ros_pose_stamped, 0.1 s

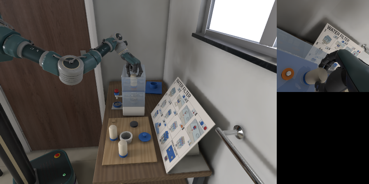R 628 -349 267, -8 -5 -100, 59 -81 0, 33, tips 14 22 124, 24 71 126, 6 71 125, -9 40 61, -21 40 55. Base. Camera 138 -1043 628, 53 70 -49, 80 -60 0
pose: {position: {x: 0.6283, y: -0.3494, z: 0.2671}, orientation: {x: 0.950, y: 0.309, z: -0.045, w: 0.013}}
gripper: {position: 0.0334}
thumb: {thumb_x: 0.0143, thumb_y: 0.0225, thumb_z: 0.1242}
index: {index_x: 0.0237, index_y: 0.0709, index_z: 0.1256}
middle: {middle_x: 0.0059, middle_y: 0.0709, middle_z: 0.1252}
ring: {ring_x: -0.0094, ring_y: 0.0398, ring_z: 0.0607}
little: {little_x: -0.0210, little_y: 0.0401, little_z: 0.0546}
base: {forward: 0.0000, left: 0.0000, turn_left: 0.000}

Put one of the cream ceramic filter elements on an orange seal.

pose: {position: {x: 0.6285, y: -0.3497, z: 0.2680}, orientation: {x: 0.982, y: 0.179, z: -0.051, w: 0.009}}
gripper: {position: 0.0185}
thumb: {thumb_x: 0.0159, thumb_y: 0.0327, thumb_z: 0.1222}
index: {index_x: 0.0232, index_y: 0.0663, index_z: 0.1245}
middle: {middle_x: 0.0060, middle_y: 0.0677, middle_z: 0.1237}
ring: {ring_x: -0.0094, ring_y: 0.0400, ring_z: 0.0586}
little: {little_x: -0.0208, little_y: 0.0402, little_z: 0.0533}
base: {forward: 0.0000, left: -0.0001, turn_left: 0.000}
